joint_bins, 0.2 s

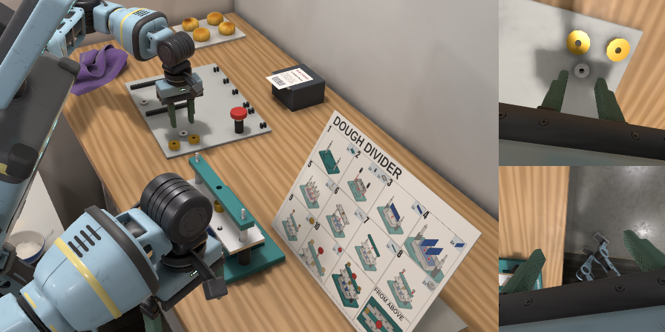R joints 141 64 -92 104 -76 105 -98, 468 -363 1058, 0 0 -100, -64 -77 0, 110. L joints 125 89 -102 126 87 -85 -27, 364 423 878, 0 0 -100, -90 -43 0, 38. Torso joints 385. Base. Camera 577 -953 1789, -2 79 -61, 100 2 -1

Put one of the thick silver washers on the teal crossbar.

128 128 128 128 128 128 128 255 124 127 126 127 124 133 128 83 128 128 128 128
